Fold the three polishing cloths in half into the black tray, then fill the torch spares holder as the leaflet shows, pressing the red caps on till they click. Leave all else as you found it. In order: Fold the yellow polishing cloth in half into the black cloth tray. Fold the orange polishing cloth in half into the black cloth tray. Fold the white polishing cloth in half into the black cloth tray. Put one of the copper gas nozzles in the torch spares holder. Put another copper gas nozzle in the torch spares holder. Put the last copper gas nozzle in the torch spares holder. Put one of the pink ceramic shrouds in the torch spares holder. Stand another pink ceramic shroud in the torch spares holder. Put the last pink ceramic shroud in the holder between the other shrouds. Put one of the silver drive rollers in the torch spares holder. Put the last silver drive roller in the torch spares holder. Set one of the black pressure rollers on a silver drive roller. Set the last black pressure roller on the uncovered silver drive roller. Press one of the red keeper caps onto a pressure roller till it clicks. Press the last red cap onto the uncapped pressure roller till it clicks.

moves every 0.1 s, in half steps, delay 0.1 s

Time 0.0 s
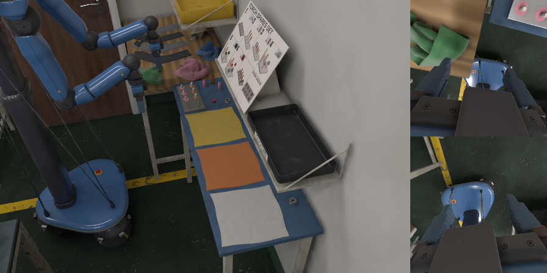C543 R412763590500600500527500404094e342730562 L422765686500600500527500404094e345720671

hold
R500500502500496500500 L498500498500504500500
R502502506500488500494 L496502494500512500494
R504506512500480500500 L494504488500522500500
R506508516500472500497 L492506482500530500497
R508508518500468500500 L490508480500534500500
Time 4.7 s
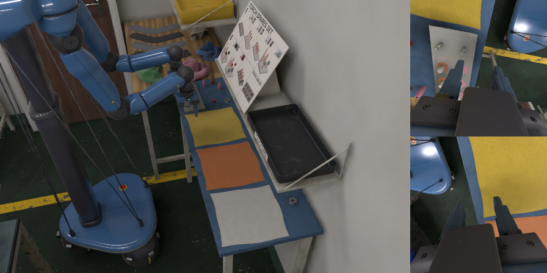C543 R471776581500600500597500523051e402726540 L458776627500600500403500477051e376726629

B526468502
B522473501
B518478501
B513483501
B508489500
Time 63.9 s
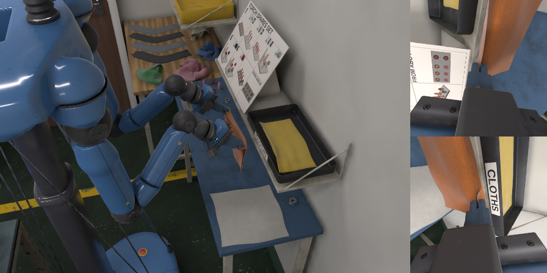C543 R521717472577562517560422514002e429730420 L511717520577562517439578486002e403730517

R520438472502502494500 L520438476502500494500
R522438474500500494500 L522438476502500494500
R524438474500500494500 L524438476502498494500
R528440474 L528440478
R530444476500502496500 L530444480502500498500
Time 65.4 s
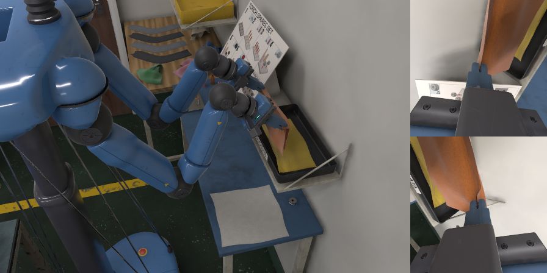C543 R551682456577561518560421514002e469717432 L540682504577561517440579486002e448711505

hold
hold
hold
R510502502 L510504504
R522502502498500502500 L522504506500498504500
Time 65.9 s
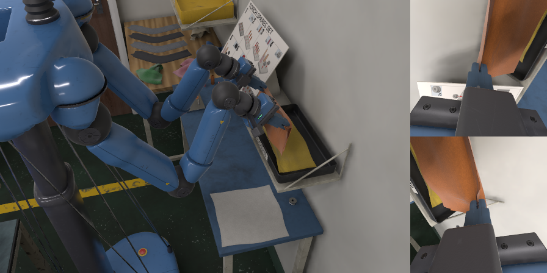C543 R552682455577562518560421514002e471716432 L541681504577562517440579486002e450709505

R532504502498500504500 L532504508500498506500
R538506504498502506500 L540506508500500506500
R542506504 L542506510500500506500
R542504506498500504500 L542506510
R540504506498500504500 L540508510500500504500
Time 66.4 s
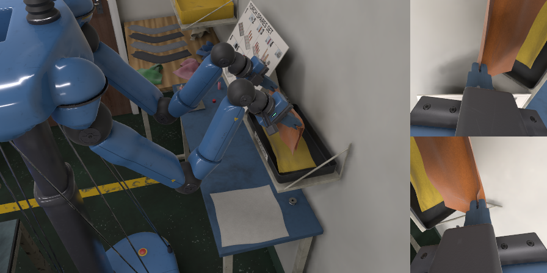C543 R562683456574565517563424515002e476712433 L551682505574565517436576486002e455705505

R540506504498502504500 L540508510500500504500
R540508506 L540508510500500504500
R540508508500500504500 L540510512500498504500
R538508508500500504500 L538512512500498504500
R538512506498502502500 L538514512500500504500
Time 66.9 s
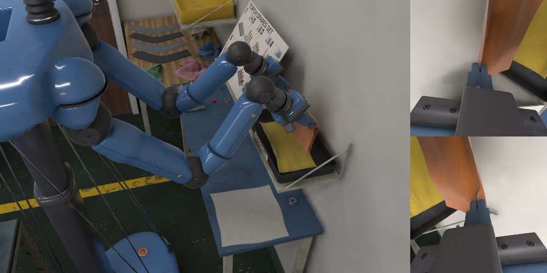C543 R573684458571568516566427515002e482707433 L562684506571568517434573485002e461699506

R538514506498502502500 L538514512500500504500
R538516508498500502500 L536516512
R538520510500500502500 L536520514500500502500
R534522508500500502500 L534522514500500502500
R526516506 L526516512500500502500
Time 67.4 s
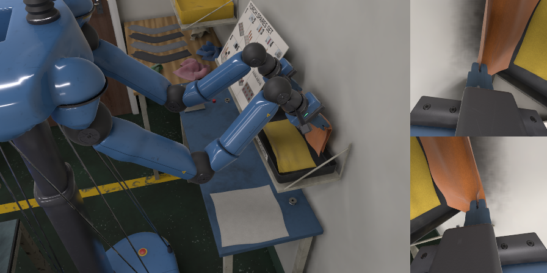C543 R583689460570570516568429516002e486703434 L572689508570570516432571485002e466693508

R518512504498502500500 L516512508
L508506506
hold
R498500500500500500500
hold
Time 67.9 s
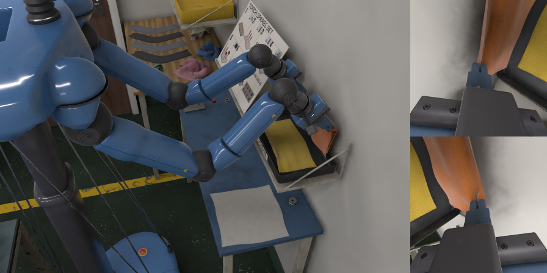C543 R587690461569570515569429516002e488701434 L576690509569570516431571485002e468691508

hold
hold
hold
hold
hold
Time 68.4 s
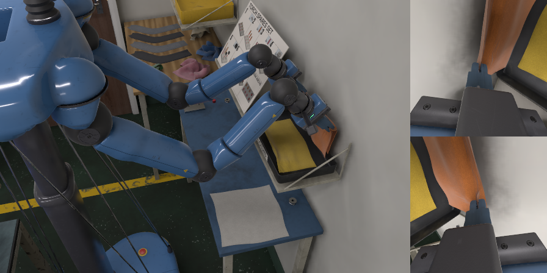C543 R587690461569571516569429516002e488701434 L576691509569570516431571485002e468691508

hold
hold
hold
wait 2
R498508500500502502500 L498510506500498502500
R498516500498502504500 L498516506498498504500
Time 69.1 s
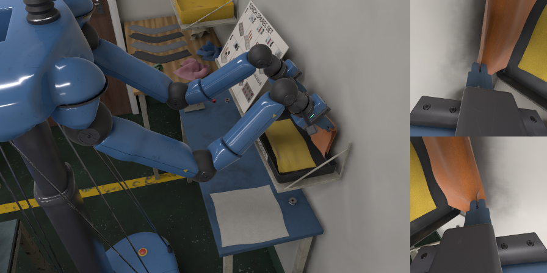C543 R587690461569571516569429516002e488701434 L576690509569570516431571485002e468691508

R498524500498500504500 L496522506498500506500
R496526498498500506500 L494526504498500508500
R490526496498502506500 L488526502498498508500
R482522494498502506500 L482522502500498506500
R476520494498502506500 L478520500500500506500
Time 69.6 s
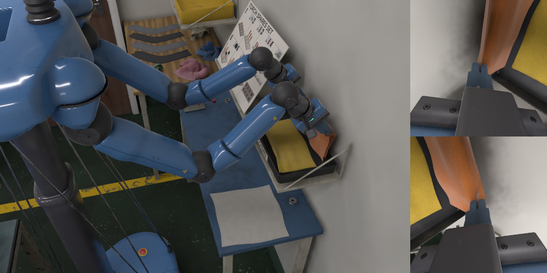C543 R586696461566574515572432516002e487702434 L575696509566574515428567483002e467692509

R474518494 L474518500500500506500
R474518494498500504500 L474518500500500506500
R474518494498500506500 L476518500
R476518492 L478520500498498504500
R476520492498502504500 L478520500498498506500
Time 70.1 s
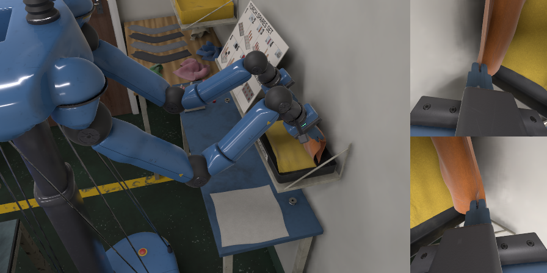C543 R579700459562577514575436517002e483706433 L569700508563577514425564483002e464696509

R476518494498502504500 L476520498
R476518494498500504500 L476518498500500504500
R476518494498500504500 L476518500500500504500
R476520492 L476520500500500504500
R476520494498502504500 L476520498500500506500
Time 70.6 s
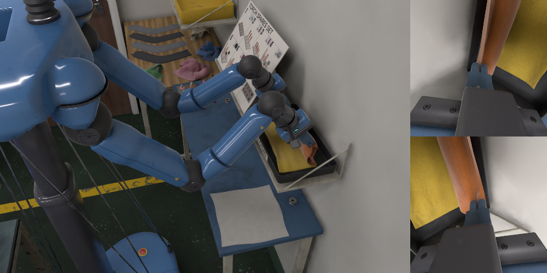C543 R573704458560579514577439517002e479709432 L563705506560579513423562482002e460700508

R476518494498502504500 L476520498
R476520494498502504500 L478520500500500504500
R476520492 L478520500500500504500
R476520492498500504500 L476520498500498504500
R476520494498500504500 L476520498500498504500
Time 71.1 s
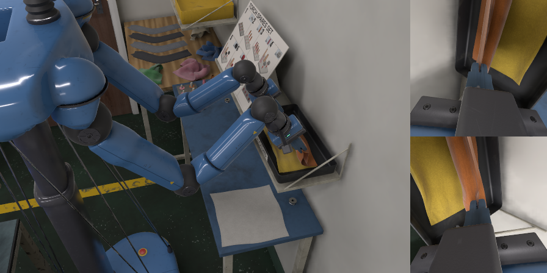C543 R567709457558581513579441517002e475713431 L557709505558581512421559482002e456704508

R478518494498502504500 L476520500500500506500
R476518494498502504500 L478518500500500506500
R476518494498500504500 L478518498
R476520492498500504500 L476520498500500506500
R474520492498500506500 L476520498500500506500
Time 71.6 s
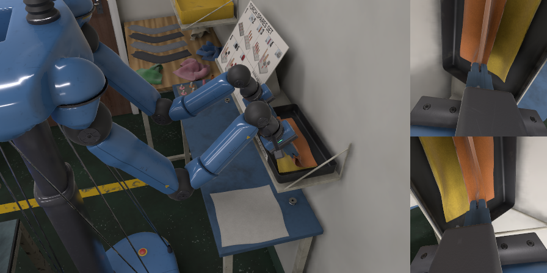C543 R561714455555583512581444518002e470716429 L551714504555583512419556482002e452708508

R476516492 L478518498498498506500
R482514494498502504500 L482516500
R488510496 L488510502500500504500
R494506498 L494506504
hold
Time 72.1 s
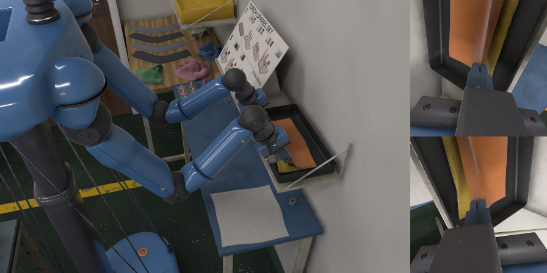C543 R556717454552585512583447518002e467719428 L546717503552585511417553481002e449710508

L498502504
hold
R496502498
R494502498 L496502504
R494502498 L494502502502500500500
R494502496 L494500502
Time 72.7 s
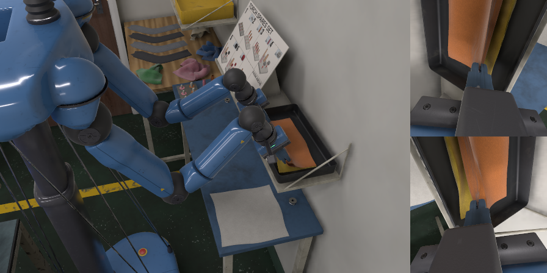C543 R555718454552585512583447518002e466719428 L546718503551585511417553481002e449711508

R492502496498500500514 L494500502502500500513
hold
hold
hold
hold
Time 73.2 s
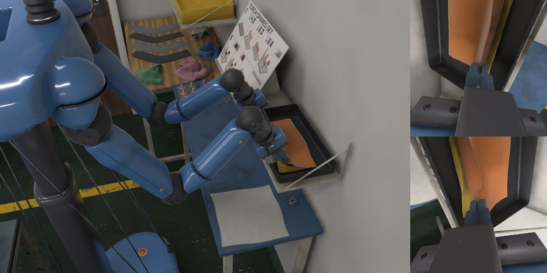C543 R554718453552585511583447519004e465719428 L545717502552585512417553482012e448711508

hold
hold
R496494500 L496494500
R492486500 L492488498
R490478498500500498500 L488480496500500498500
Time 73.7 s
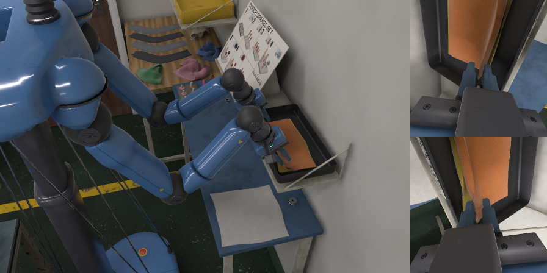C543 R554717453552585511583447519016e465719428 L544717503552585512417553482015e448711508

R486476496500500496500 L484474496500500496500
R484472496502500494500 L482472496502500494500
R484472498502500492503 L482472496502500492504
R482474496502500492500 L482474496502500490500
R482476496502500492506 L480476496502500490507
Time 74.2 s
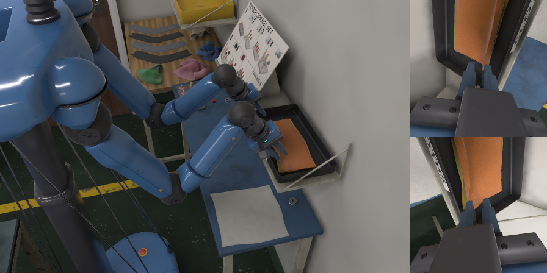C543 R550710453556582512580442518016e465720428 L540710502556582513420558482015e447712507

R482478496502500490500 L478478494502500490500
R480480496502500490510 L478480494502500490508
R476482494502500490500 L476482494502500492500
R476482494502500490507 L474484494504500492506
R474486492504500490500 L472484494504500490500
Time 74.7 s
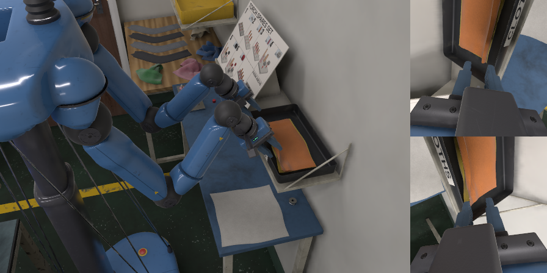C543 R544704451564576513574435517032e460722427 L534704500563576514426565483032e442715506

R474486492504500490500 L474486494502500490503
R478490494502500492500 L480490494502500492500
R486494498 L486496496502500494500
R494498500500500498500 L494498500
R498500500500500500503 L498500500
